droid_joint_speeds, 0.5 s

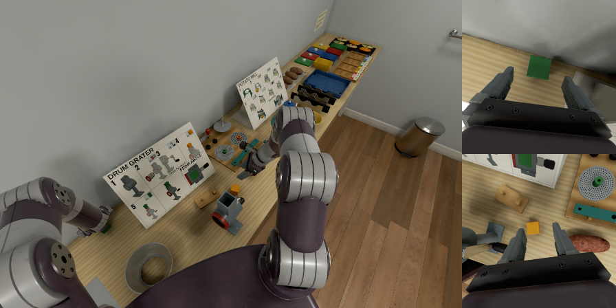R joints 27 42 43 72 -117 -35 -138, 488 -279 147, 30 43 -86, 81 -58 -1, 52. L joints 12 38 55 74 35 -24 166, 506 338 121, 46 34 -82, 58 -81 -1, 94. Torso joints 907. Base. Camera 15 -29 927, 58 -24 -78, -38 -92 0

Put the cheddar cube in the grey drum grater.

[0.04, 0.14, 0.19, -0.14, 0.22, 0.06, -0.32, 0.45, 0.01, 0.00, -0.01, -0.01, 0.00, 0.01, -0.02, 0.28, 0.000, 0.000, 0.000, 0.002]
